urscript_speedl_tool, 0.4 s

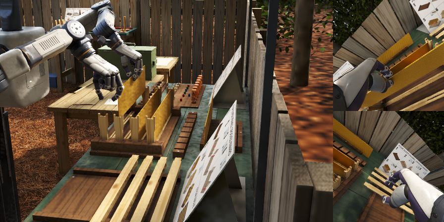R -188 350 1255, 0 100 0, 98 0 -18, 29, tips 15 24 125, 24 69 126, 6 68 125, -10 40 66, -21 39 59. L -137 376 1636, 8 100 0, -98 8 17, 0, tips 16 -39 124, 25 -51 125, 9 -51 126, -10 -40 61, -21 -38 54. Base. Camera 603, 0 30 95, 100 0 0

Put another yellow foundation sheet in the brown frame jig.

speedl(in_tool([0.000, 0.000, 0.000, 0.00, 0.00, 0.00]), a=5) # right
rq_move(177) # right
set_thumb([0.000, 0.000, 0.000]) # right
set_index([0.000, 0.000, 0.000]) # right
set_middle([0.000, 0.000, 0.000]) # right
set_ring([0.000, 0.000, 0.000]) # right
set_little([0.000, 0.000, 0.000]) # right
speedl(in_tool([0.001, 0.004, 0.056, 0.00, 0.00, 0.00]), a=5) # left
rq_move(255) # left
set_thumb([0.000, 0.000, 0.000]) # left
set_index([0.000, 0.000, 0.000]) # left
set_middle([0.000, 0.000, 0.000]) # left
set_ring([0.000, 0.000, 0.000]) # left
set_little([0.000, 0.000, 0.000]) # left
set_base([0.000, 0.000, 0.000])
